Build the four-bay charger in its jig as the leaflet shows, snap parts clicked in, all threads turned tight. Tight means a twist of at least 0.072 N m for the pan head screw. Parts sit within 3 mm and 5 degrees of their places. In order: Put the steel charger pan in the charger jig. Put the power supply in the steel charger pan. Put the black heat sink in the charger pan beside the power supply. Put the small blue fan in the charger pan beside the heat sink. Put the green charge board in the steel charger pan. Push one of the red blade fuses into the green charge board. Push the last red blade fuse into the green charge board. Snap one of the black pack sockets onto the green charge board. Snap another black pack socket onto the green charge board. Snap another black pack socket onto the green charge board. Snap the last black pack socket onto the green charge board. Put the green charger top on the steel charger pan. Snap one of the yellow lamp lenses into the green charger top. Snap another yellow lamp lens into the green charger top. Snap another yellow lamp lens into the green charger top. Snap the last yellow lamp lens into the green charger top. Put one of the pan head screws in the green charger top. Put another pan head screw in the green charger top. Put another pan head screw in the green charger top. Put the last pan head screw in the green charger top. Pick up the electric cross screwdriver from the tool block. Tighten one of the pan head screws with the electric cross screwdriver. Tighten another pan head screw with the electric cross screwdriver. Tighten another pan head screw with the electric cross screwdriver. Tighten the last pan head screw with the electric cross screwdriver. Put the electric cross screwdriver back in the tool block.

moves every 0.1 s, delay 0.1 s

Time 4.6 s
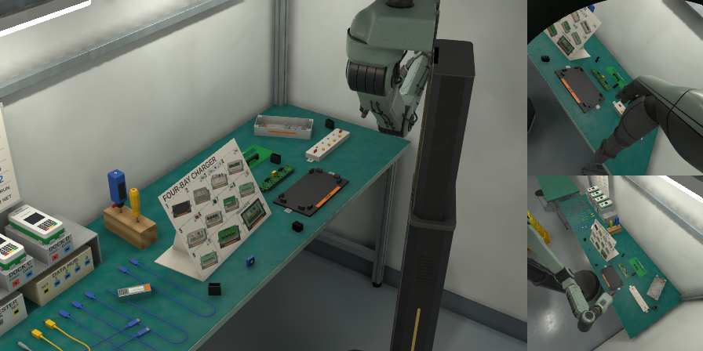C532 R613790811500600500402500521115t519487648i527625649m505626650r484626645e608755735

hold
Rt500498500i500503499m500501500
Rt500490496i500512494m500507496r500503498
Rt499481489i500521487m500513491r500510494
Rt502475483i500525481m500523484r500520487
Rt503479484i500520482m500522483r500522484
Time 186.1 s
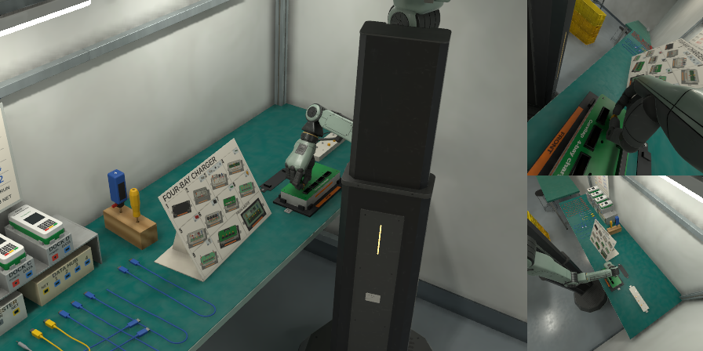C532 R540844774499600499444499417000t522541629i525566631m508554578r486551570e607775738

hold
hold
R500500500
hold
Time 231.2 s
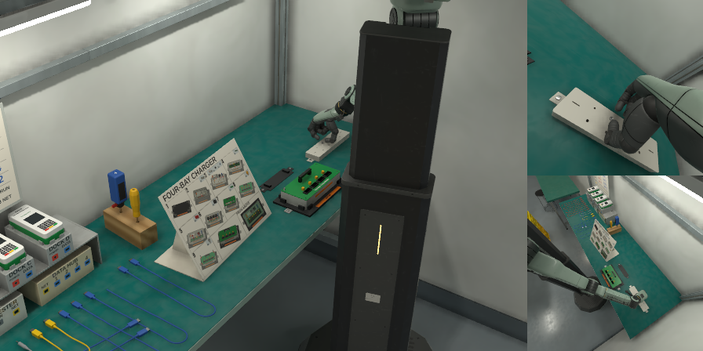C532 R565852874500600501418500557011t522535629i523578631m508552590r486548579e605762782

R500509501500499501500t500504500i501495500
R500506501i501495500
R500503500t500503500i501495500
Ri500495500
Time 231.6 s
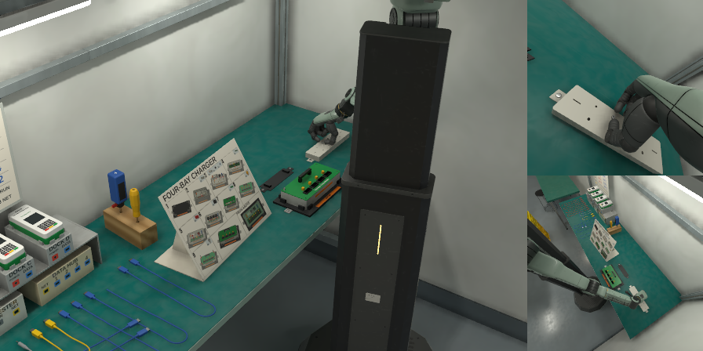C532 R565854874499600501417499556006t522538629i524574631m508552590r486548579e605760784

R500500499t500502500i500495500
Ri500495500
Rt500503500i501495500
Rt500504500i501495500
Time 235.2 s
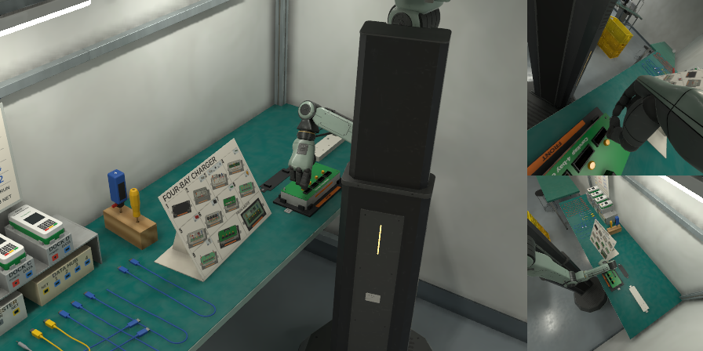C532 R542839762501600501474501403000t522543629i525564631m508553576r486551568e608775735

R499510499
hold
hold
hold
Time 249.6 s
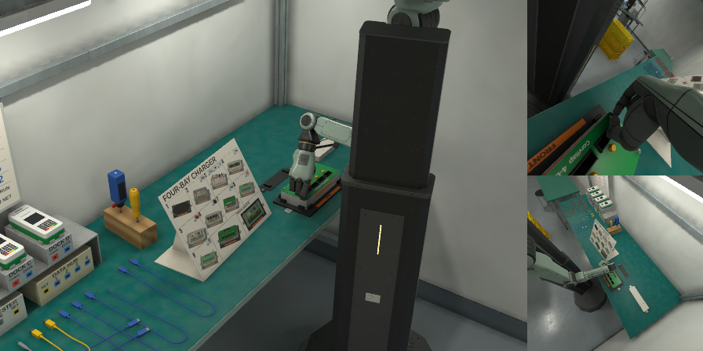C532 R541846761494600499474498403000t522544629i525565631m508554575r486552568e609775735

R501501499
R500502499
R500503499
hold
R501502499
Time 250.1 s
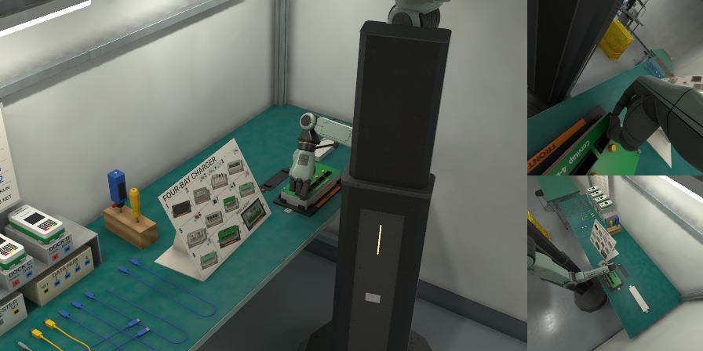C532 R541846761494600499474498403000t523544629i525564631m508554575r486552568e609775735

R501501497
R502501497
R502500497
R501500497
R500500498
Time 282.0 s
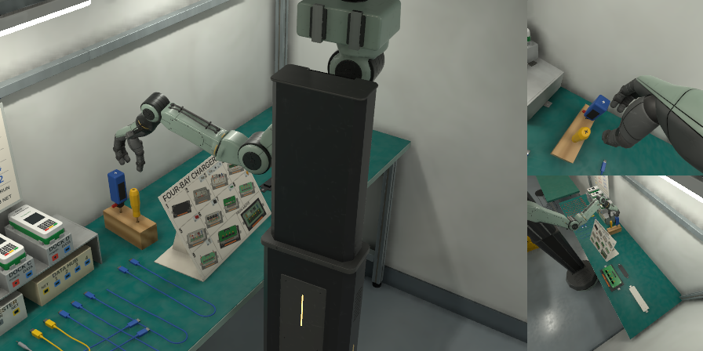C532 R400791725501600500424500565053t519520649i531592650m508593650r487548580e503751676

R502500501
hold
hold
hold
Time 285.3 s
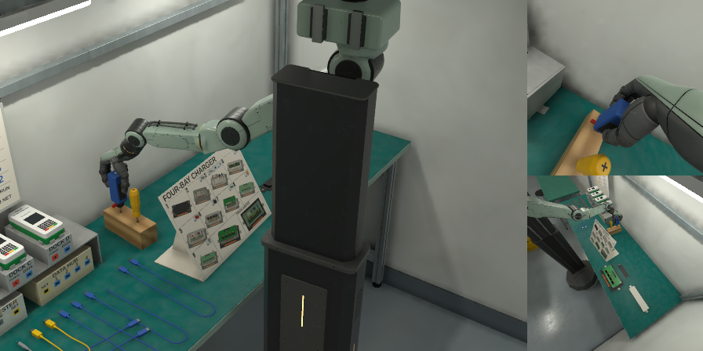C532 R386814731501600500424500565045t520524649i531588650m508589650r487548580e488735682

Rt500505500i500494500m500495500
Ri500494500m500495500
Rt500500499i500499500m500495500
Rt500508498i499495499m500497499
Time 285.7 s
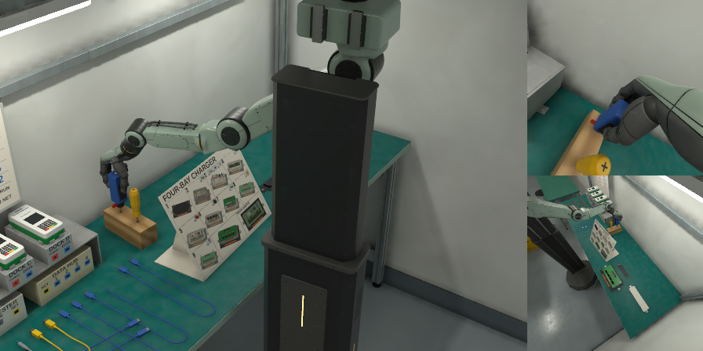C532 R386814731501600500424500565040t520525649i531584651m508584650r487548580e488735682

Rt502524494i498488497m499490496r500501497
Rt504539487i498481494m499484493r500500496
Rt504543485i498478493m499481493
Rr500500497
Rt504541485r500500497
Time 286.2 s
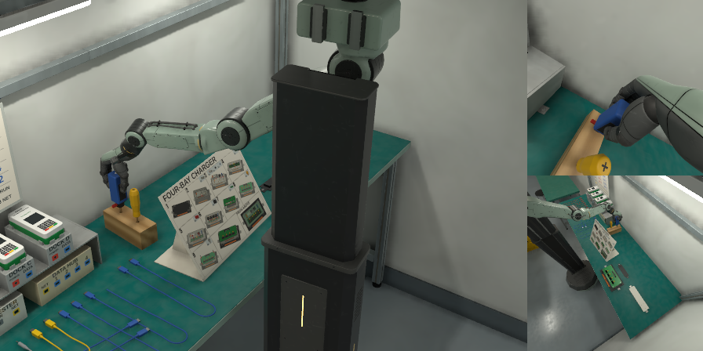C532 R386815731501600500424500565035t519528648i531582650m508583649r487548576e488735682

Rr500500497
Rt505541485m499481492r500501497
R500498500r500501497
R500487500
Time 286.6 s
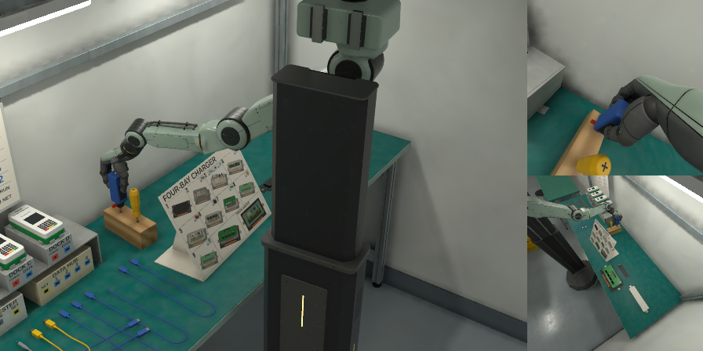C532 R386815731501600500424500565035t519528648i531582650m509583650r486549572e488735682

R500474500r500501497
R500460500
R501449501
R506448509r500501498
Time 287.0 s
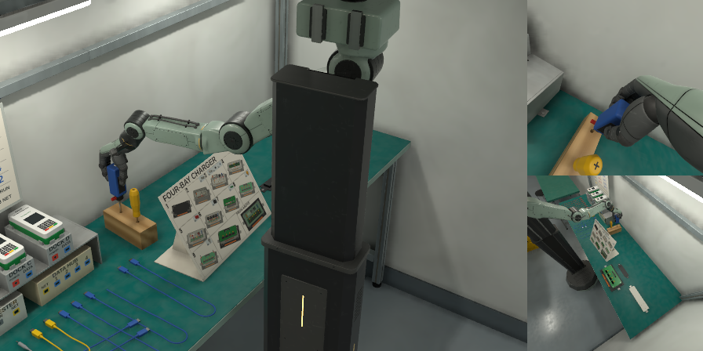C532 R386802731500600500424500565035t519528648i531582650m509583650r486550569e491739681

R512455519
R520468531
R526479539500501500500
R532489542
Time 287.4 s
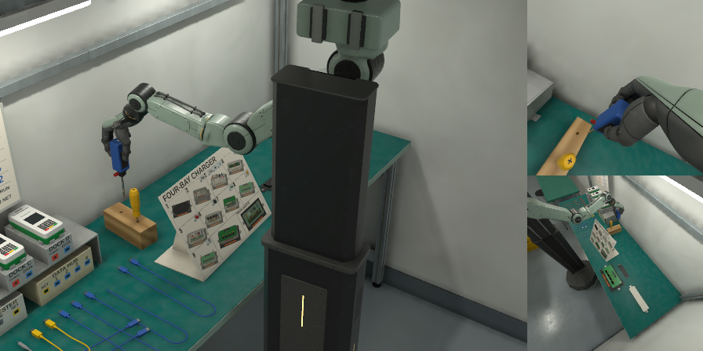C532 R393785741500600501424500565035t519528648i531582650m509583650r486551567e495740686

R535494540
R537498538
R538498536500501500500
R540499534
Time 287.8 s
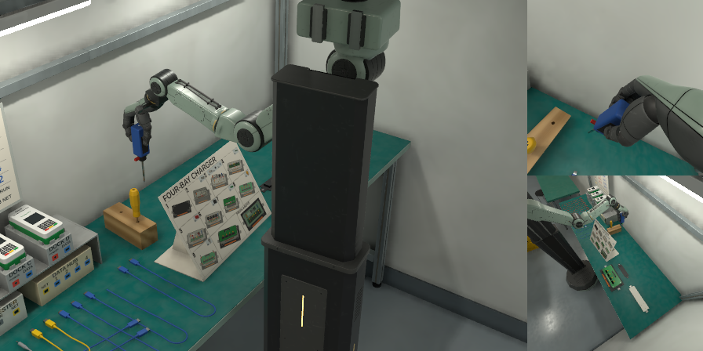C532 R408784759500600501425500566035t519528648i531582650m509583650r486551567e504744694

R542499532
R544498530500501499500
R545499527
R546499524500501500500
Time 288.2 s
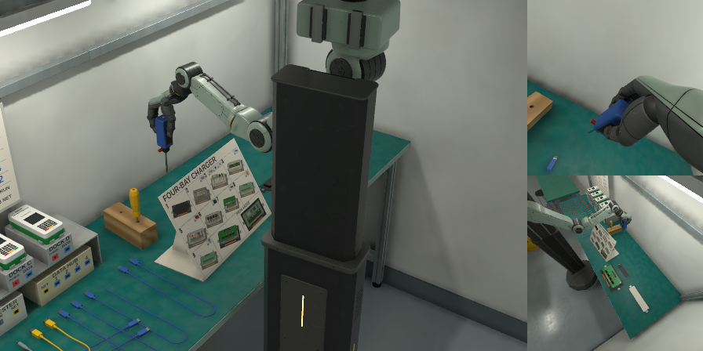C532 R426783773500600500426500567035t519528648i531582650m509583649r486551567e514748699

R548499521
R549498519t506541485i497478493r500501500
R550499517499501499500
R551499514
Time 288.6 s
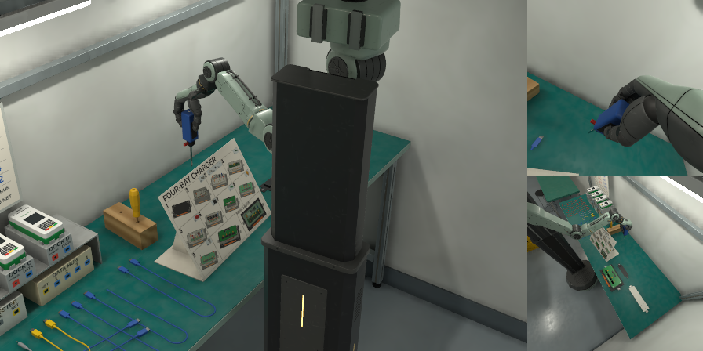C532 R448783783500600501426499568035t519528648i531582650m509583649r486552567e525753701

R551499511500501500500
R552499507
R552499504
R552499501500501499500
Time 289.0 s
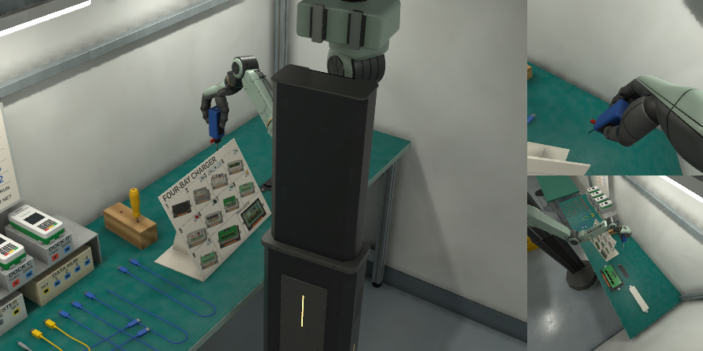C532 R471783787500600501427499568035t520528648i531582650m509583649r486552567e537758699

R553499497499501499500
R552499494499501499500
R551500491
R551500488
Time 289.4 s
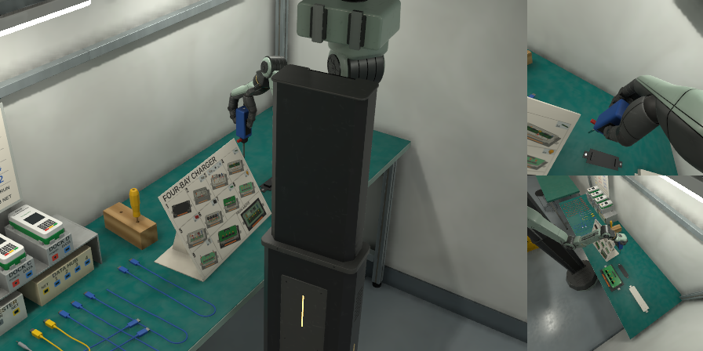C532 R494783786500600501428500569035t520528648i531582650m509583649r486552567e547763694

R550502484499501500500
R548507481
R544515480499501499500
R533525482
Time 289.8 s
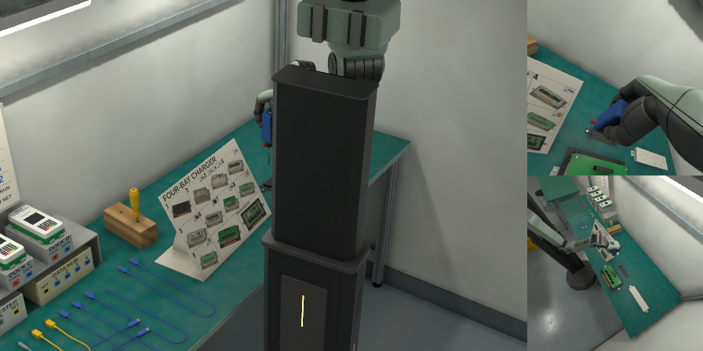C532 R516786779499600500429499570035t520528649i531582650m509583649r486552567e557769684

R522532487
R511527493
R503517498
R500508500
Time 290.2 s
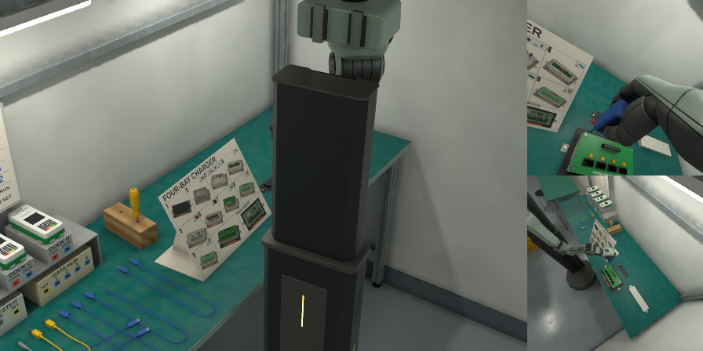C532 R524798774500600500429500570035t520528649i531582650m509583649r486552567e559771677

hold
hold
R500498499
hold
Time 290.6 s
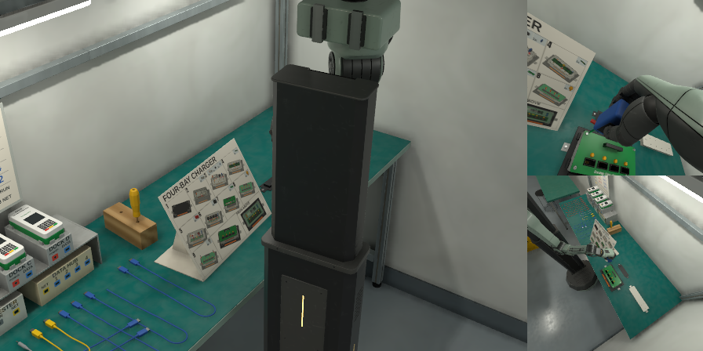C532 R524799774500600500429501570035t520528649i531582650m509583649r486552567e559771676

hold
hold
R500502499
R500505498
R500505498
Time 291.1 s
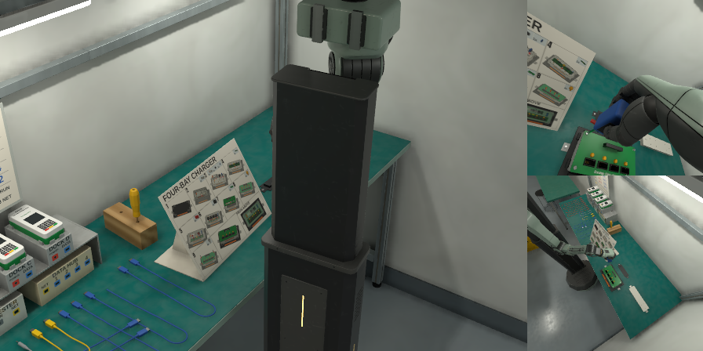C532 R524800774500600500429501570035t520528649i531582650m509583649r486552567e559772676

R500504499
R500505500
R500506500
R500507499
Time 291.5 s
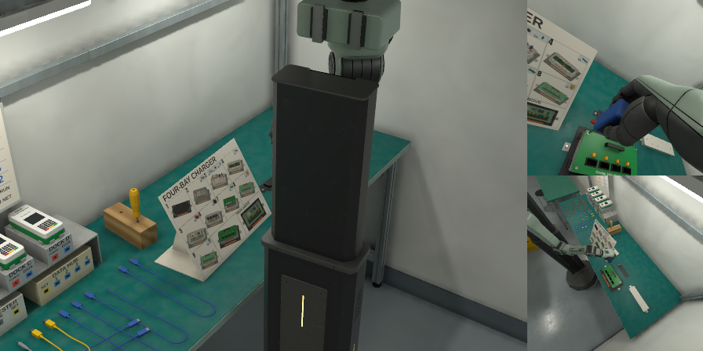C532 R524802774500600500429500570035t520528648i531582650m509583649r486552567e559772675

R500508499
R500509500
hold
R501509499
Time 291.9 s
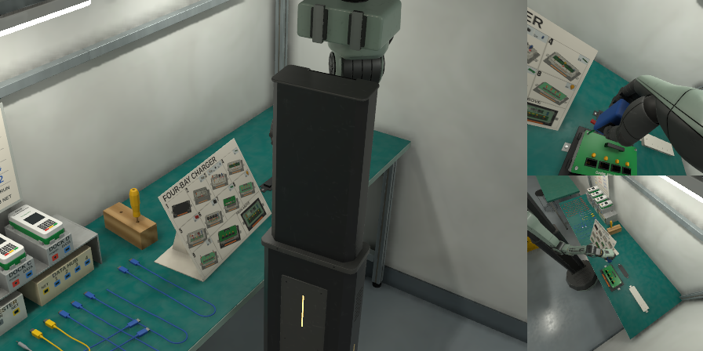C532 R524802774500600500429500570035t520528648i531582650m509583649r486552567e559771675

hold
R500508500500501500500
hold
R500509499
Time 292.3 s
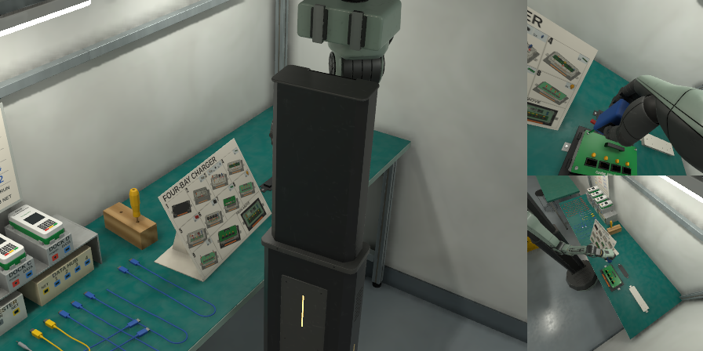C532 R524802774500600500430500571035t520528648i531582650m509583649r486552567e559772675

hold
R501509499
hold
hold
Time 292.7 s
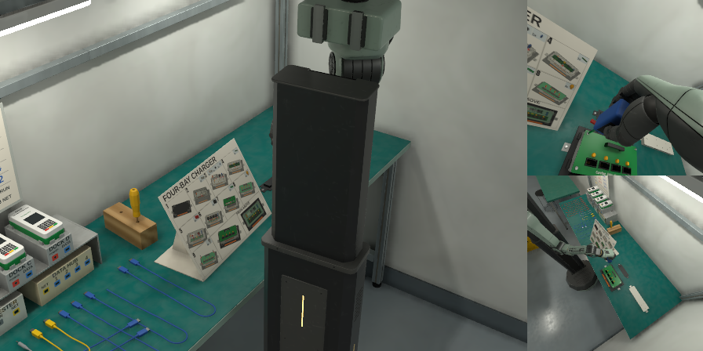C532 R524802774501600500430500571035t520528648i531582650m509583649r486552567e559772675

R500509499
hold
R500509499499501500500
hold
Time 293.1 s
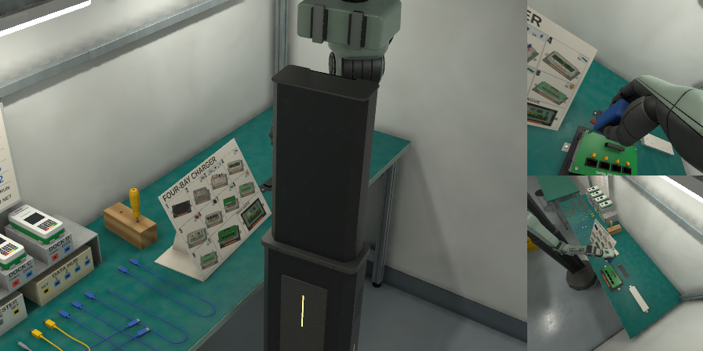C532 R524802774500600500430500571035t520528648i531582650m509583649r486552567e559772675

R501509499
hold
R501509499
hold
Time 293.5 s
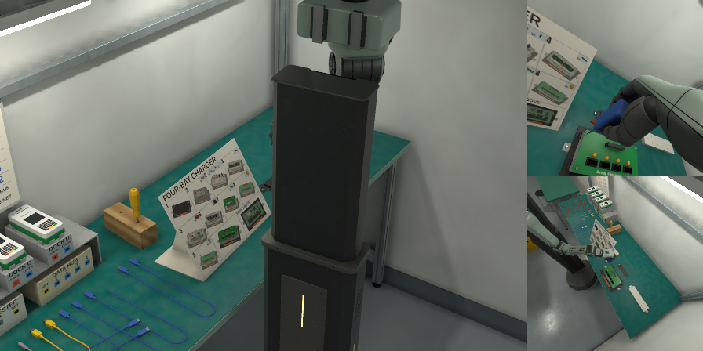C532 R524803774500600500430500572035t520528648i531582650m509583649r486552567e559772675

R500509499
hold
hold
hold
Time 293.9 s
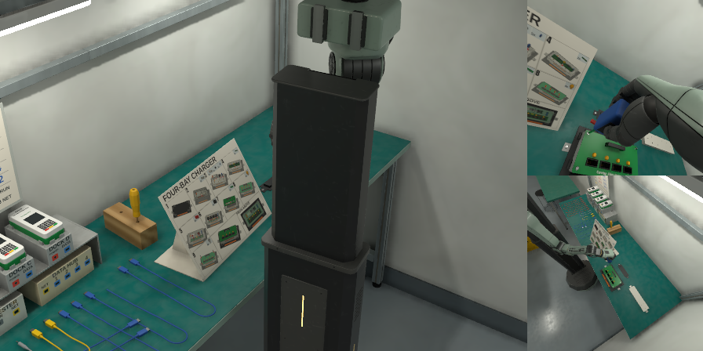C532 R524803774500600500430500572035t520528648i531582650m509583649r486552567e559772675

R501508499500501500500
hold
hold
hold
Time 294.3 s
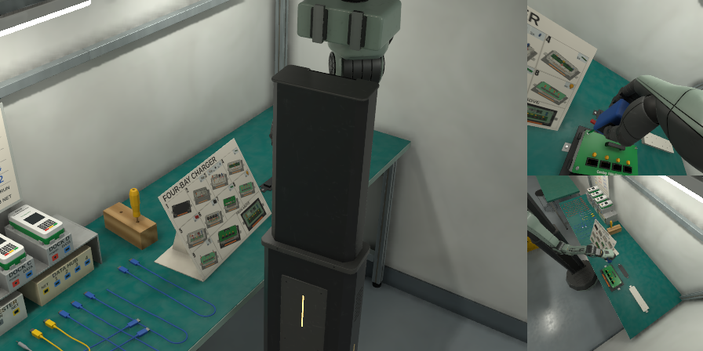C532 R524803774500600500431500572035t519528648i531582650m509583649r486552567e559772674

hold
Rt511540485
Rt514540486m498478493
R500500501500500500500t518541486m497478492
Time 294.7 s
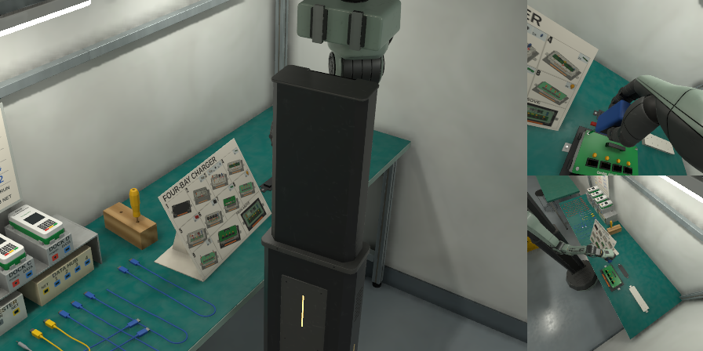C532 R524803773500600501430500571034t511529647i532580649m510585649r486552567e559772674

hold
Rt521542485i496482494m497477492
hold
hold
